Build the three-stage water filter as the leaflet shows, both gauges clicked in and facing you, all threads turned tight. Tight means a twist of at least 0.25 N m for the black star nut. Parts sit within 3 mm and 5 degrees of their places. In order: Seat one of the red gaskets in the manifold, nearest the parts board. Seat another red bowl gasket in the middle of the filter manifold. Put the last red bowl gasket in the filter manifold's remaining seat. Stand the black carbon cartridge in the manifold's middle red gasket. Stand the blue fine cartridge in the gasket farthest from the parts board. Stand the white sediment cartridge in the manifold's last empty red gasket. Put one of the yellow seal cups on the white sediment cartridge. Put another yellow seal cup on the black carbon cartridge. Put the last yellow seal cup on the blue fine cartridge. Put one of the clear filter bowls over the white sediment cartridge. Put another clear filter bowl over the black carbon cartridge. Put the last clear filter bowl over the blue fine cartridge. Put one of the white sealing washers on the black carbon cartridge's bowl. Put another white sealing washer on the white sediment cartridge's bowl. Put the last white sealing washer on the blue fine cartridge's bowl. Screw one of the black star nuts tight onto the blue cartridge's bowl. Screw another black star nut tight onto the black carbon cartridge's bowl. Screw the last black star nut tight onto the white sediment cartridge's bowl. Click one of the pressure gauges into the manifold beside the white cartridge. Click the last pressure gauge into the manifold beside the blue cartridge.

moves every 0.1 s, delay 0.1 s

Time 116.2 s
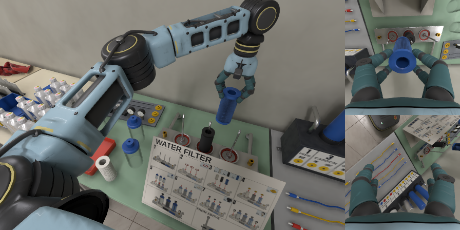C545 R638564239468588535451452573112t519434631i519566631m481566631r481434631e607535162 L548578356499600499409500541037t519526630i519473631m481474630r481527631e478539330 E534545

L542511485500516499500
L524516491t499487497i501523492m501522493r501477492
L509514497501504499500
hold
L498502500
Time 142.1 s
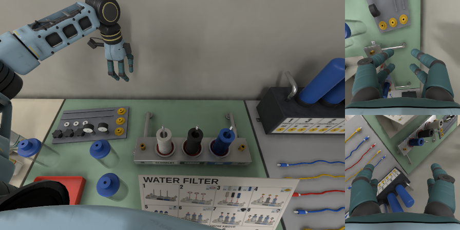C556 R626561290457588521428452550112t519434631i519566631m481566631r481434631e625532208 L453602370500600500512500599033t519525631i519475631m481475631r481524631e409552308 E513556

L460538511500478500500
L465552509501481500500
L474564506501486501500
L483570504501491501500e506521501
L491573501
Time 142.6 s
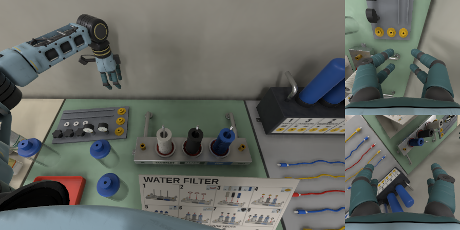C556 R626561290457588521428452550112t519434631i519566631m481566631r481434631e626532208 L440621374500600499485501599033t519525631i519475631m481475631r481525631e406558305 E513556

L496573500501498500500
L499570499
L500565499
L500553498
L500539498
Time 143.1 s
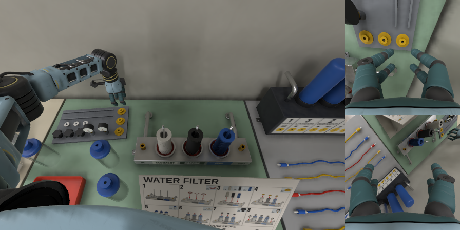C556 R626561290457588521428452550112t519434631i519566631m481566631r481434631e625532208 L438647374500600499482501598033t519525631i519475631m481475631r481525631e412568306 E513556

L500522498
hold
L500503499
hold
hold
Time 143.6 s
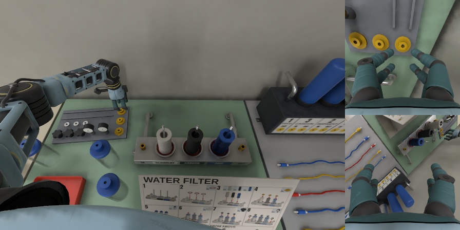C556 R626561290457588521428452550112t519434631i519566631m481566631r481434631e625532208 L438657374500600500482500598033t519525631i519475631m481475631r481525631e415573307 E513556

hold
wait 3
L500506499
L500513499
L500520499
L499523500
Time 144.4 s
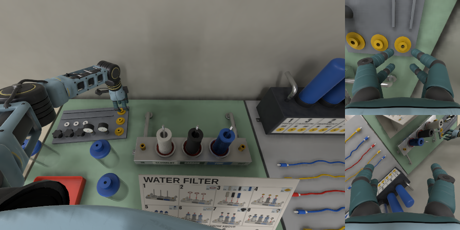C556 R626561290457588521428452550112t519434631i519566631m481566631r481434631e626532208 L438659374500600500482500598033t519525631i519475631m481475631r481525631e416574307 E513556

L500521500
L499516499
L499509499
hold
hold
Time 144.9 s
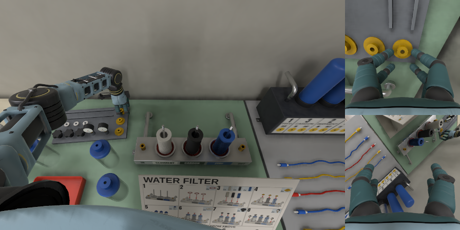C556 R626561290457588521428452550112t519434631i519566631m481566631r481434631e625532208 L438666374500600500483500598033t519525631i519475631m481475631r481525631e421577307 E513556

Lt500495500i500506500m500506500r500495500
Li500510500m500510500
Lt500495500i500505500m500505500r500495500
Lt500495500i500505500m500505500r500495500
Lt500497500i500503500m500503500r500495500
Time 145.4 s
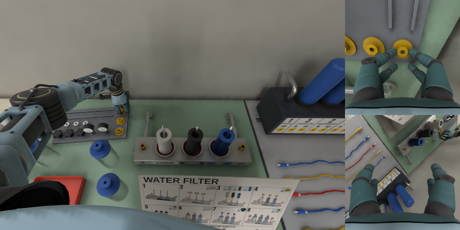C556 R626561290457588521428452550112t519434631i519566631m481566631r481434631e625532208 L438667375500600500482500598022t519520631i519482631m481482631r481520631e421578307 E513556

Lt500497499i500504499m500504499r500497499
Lt500495498i500510497m500509497r500492497
Lt500494497i500510496m500509496r500492496
Lt500491497i500513495m500510496r500490496
Li500513495m500508497
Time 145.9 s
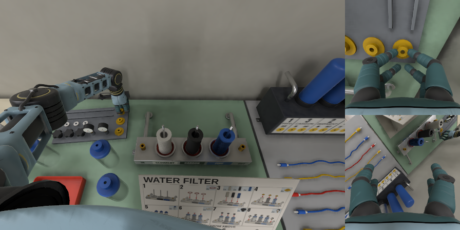C556 R626561290457588521428452550112t519434631i519566631m481566631r481434631e625532208 L438667375500600500482500598017t519517630i519484631m481491628r481511628e421578307 E513556

Lt500490497i500514495m500506498r500494498
Li500516494m500505498r500495498
Lt500489496i500517493m500506497r500493497
Lt500489496i500519492m500507497r500493497
Lt500488496i500520492m500508497r500492497
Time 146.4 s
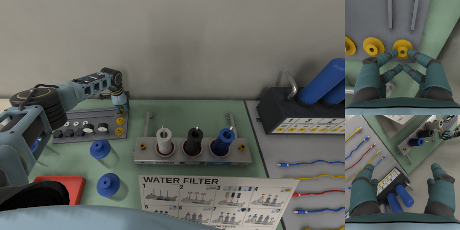C556 R626561290457588521428452550112t519434631i519566631m481566631r481434631e625532208 L438667375500600500482500598016t519516630i519484631m481495627r481507627e421578307 E513556

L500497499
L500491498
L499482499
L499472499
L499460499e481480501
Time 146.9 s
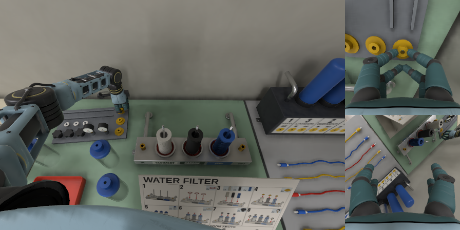C556 R626561290457588521428452550112t519434631i519566631m481566631r481434631e625532208 L438663374500600500482500598015t519516631i519485631m481495628r481507627e420577307 E513556

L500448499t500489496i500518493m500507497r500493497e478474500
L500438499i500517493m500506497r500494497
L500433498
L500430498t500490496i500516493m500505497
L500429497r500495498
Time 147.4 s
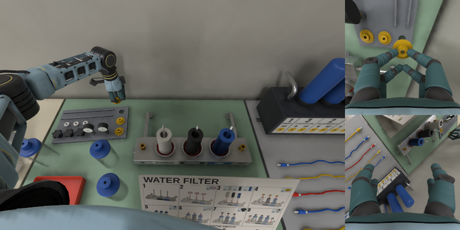C556 R626561290457588521428452550112t519434631i519566631m481566631r481434631e626532208 L438641375500600501482499598015t519516631i519485631m481495628r481507627e410567306 E513556

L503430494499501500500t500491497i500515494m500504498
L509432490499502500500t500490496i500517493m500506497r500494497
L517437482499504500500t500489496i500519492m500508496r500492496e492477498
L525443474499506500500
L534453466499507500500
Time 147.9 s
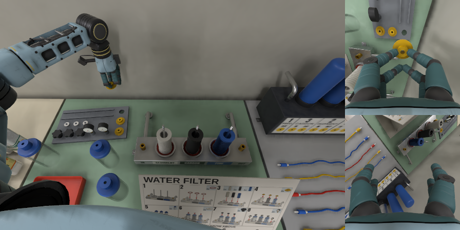C556 R626561290457588521428452550112t519434631i519566631m481566631r481434631e626532208 L442614371500600501485499599015t519516630i519485631m481495627r481507627e404557304 E513556

L540465459499509500500
L545477454499510500500
L548487452499510500500
L550494451499510499500
L550498450499511499500
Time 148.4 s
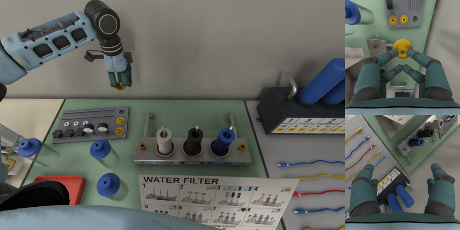C556 R626561290457588521428452550112t519434631i519566631m481566631r481434631e626532208 L459602355499600501497499600015t519516630i519485631m481495627r481507627e402553303 E513556

L550499449499511499500e514501510
L551500449499511500500e518499513
L551500449499511500500
L551500449499511499500
L549500451499511499500
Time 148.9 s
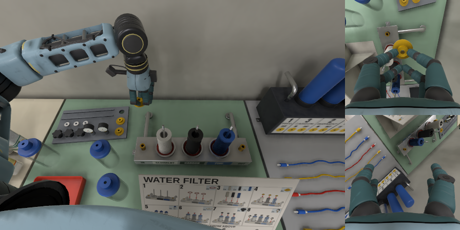C556 R626561290457588521428452550112t519434631i519566631m481566631r481434631e626532208 L480602336499600501512499599015t519516630i519485631m481495627r481507627e408553307 E513556

L545500454499510499500
L538500461499508499500
L529500469499506499500
L519500479499504499500
hold
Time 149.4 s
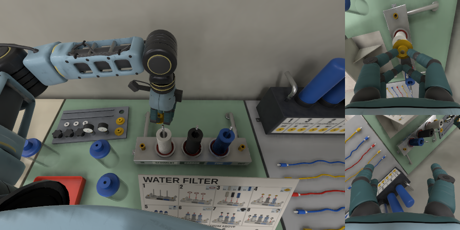C556 R626561290457588521428452550112t519434631i519566631m481566631r481434631e625532208 L496602320500600501524499597015t519516630i519485631m481495627r481507627e420555314 E513556

hold
hold
hold
hold
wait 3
L498504498
